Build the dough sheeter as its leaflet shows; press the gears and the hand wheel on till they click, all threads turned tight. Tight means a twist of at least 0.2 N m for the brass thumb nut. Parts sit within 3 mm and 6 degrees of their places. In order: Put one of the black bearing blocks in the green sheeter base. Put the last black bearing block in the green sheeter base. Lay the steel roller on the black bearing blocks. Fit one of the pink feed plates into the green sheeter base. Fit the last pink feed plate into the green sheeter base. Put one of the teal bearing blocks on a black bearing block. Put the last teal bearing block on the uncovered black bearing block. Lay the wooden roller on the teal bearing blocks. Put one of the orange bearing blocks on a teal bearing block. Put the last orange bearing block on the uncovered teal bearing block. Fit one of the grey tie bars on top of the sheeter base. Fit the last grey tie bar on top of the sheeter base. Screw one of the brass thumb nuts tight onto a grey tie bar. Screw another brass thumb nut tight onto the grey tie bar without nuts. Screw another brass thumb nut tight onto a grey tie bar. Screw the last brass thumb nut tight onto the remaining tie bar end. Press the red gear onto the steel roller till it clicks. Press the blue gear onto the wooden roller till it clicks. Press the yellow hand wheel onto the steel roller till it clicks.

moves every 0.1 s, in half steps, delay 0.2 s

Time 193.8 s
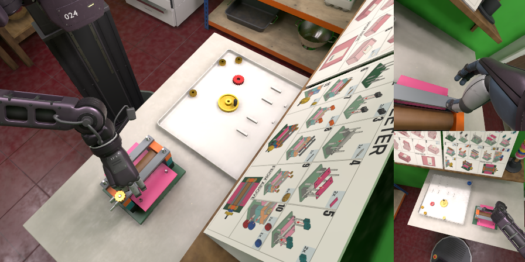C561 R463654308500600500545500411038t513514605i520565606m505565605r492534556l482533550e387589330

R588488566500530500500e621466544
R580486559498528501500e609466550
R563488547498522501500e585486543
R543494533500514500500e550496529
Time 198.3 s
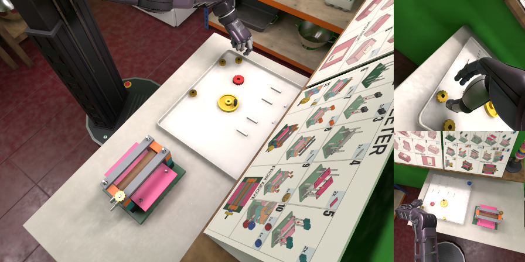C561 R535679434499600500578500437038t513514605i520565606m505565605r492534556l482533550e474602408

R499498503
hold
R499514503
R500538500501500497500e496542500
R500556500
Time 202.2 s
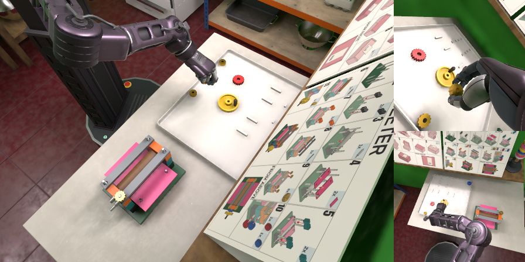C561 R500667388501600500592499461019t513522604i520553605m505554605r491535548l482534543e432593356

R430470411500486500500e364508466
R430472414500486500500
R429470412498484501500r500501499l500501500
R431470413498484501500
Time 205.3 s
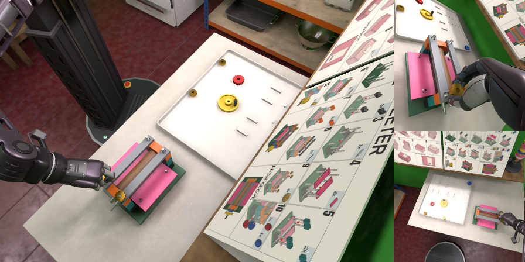C561 R437656307500600502600500509019t513522604i520553605m505554605r491536547l482535543e373603353

R502518504
R502520504
R499514503
hold
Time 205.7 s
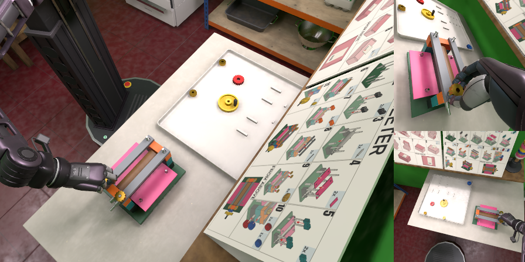C561 R437660308500600504600500510019t513522604i520553605m505554605r491536547l482535543e375603353

hold
R509500500496500502500t501509498i499496499m500497499
R517500498494498501500t500499500i500499500m500499500
R517500507494498501500t500498500i500502500m500503500
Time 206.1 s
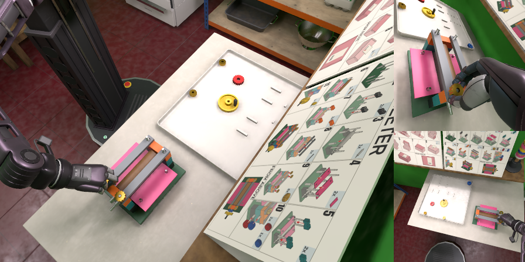C561 R437661307499600502600500510020t513520605i520553605m505554605r491536547l482535543e375603353

R514500515t499499499i500504500m500504500
R514500520t499502499
R512500521
R480498519t502507500
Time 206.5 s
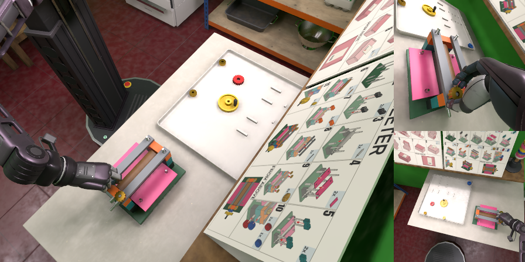C561 R439661309499600500599501510031t511512604i520556605m505557605r491536547l482535543e374603353

R451498513t502509500e456524519
R459498502t502507500i500502500r500500501l500500501
R489500492t501503500m500499500r500499503l500498502
R505502482t500501500m499493499
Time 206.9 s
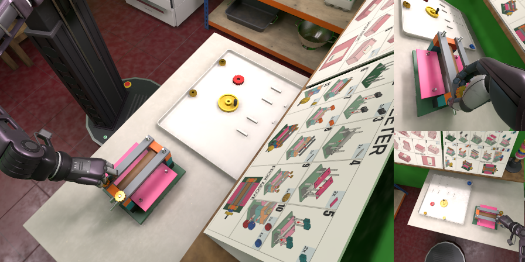C561 R433661311500600500599500511028t513520604i520558605m506564606r491536547l481535543e368606356

R503502474t500499500m499492499l501499502
R502502472m499491498
R500500473m499489498
R493500477m499490497
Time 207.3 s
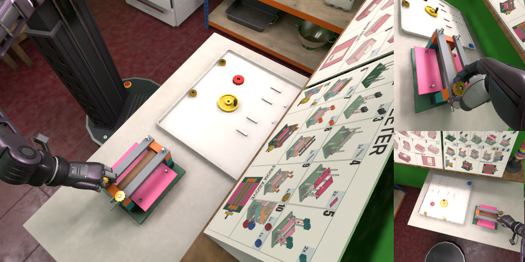C561 R435661307500600501599500511029t513520604i521562606m506562606r491535550l482534545e373605354

R491500482i499494499
R517500498i498491499m500500499
R545500516i498489498m500504501
R537498522i498491499m501505502
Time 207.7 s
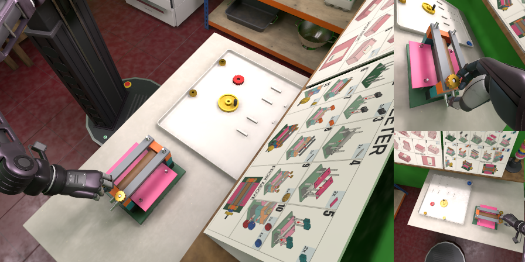C561 R436661304500600501599500510024t513520604i520560605m505554603r491535550l482534545e377603352

R510498520i500499500r500500502l500500501
R495498522t502505500i501502501
R498498528t504506500i501503501m500501500l500500501
R509496527t505507500r500499501
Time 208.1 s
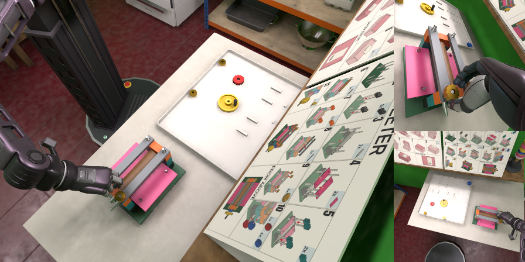C561 R438662307499600500599501510030t509515605i520557605m506558605r492535551l482534546e376603352

R510498522t506508499i500501500
R482498518t505511499
R450498511t503512498
R459498502t501507499
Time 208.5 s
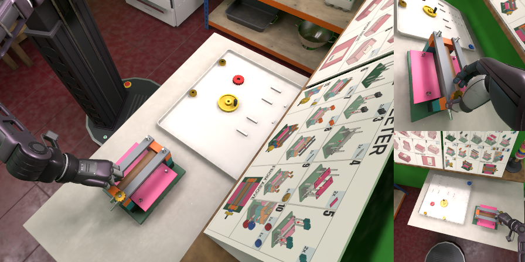C561 R438661311499600500599501510028t514518605i520558606m505558605r492534552l482534547e372604354

R491498491t498499500r500500501l500500501
R506502481t498496501m499493499
R504502476m499492498
R502502472m499491498
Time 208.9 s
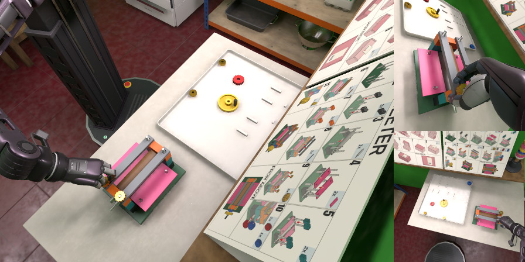C561 R434661309500600500599500511027t513521604i520558606m506564606r492534553l482534547e370605355

R500500473t499499500m499490498
R492500475m499490497
R491500482i498494499
R517500498i498491499m500500499
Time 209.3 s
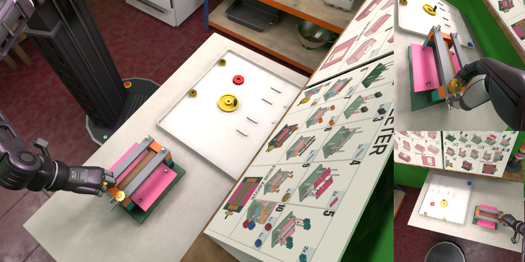C561 R435661305500600501599500511028t513520605i521565606m505556605r492534553l481534548e375604353

R545500514i498489498m500504501
R537500522i499491498m501505502
R510498522i500499500r500500501l501500501e490494503
R495496522i501502501
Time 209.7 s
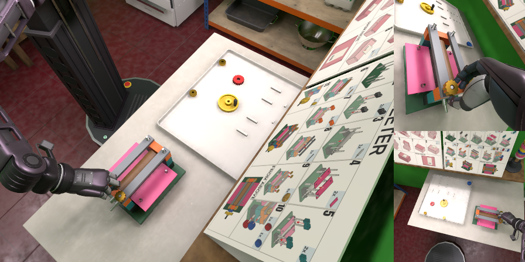C561 R439662305499600500599501510028t511516605i519556605m505557604r492534553l481534548e378602352

R499496525t505505500i501503501
R510496524t506506499l500499501
R511498523t507508499
R482498518t506511499
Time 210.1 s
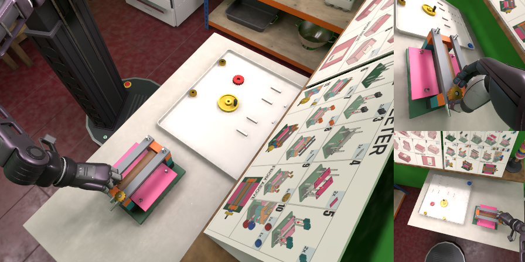C561 R439661309499600500599501510033t511513605i520558605m506558605r492534554l482533549e374602353

R451498513t503512499
R459498502
R489498492t498499500
R506500481t497496501
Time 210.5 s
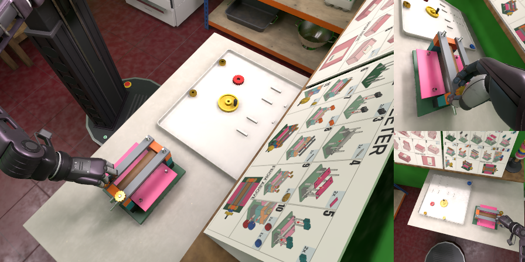C561 R433661311500600500599500511024t515524604i520558605m506564607r492534554l482533549e368604355

R505502473t497496500m498493498
R502502472m498492498
R500500473m498491498
R492500475m499491497
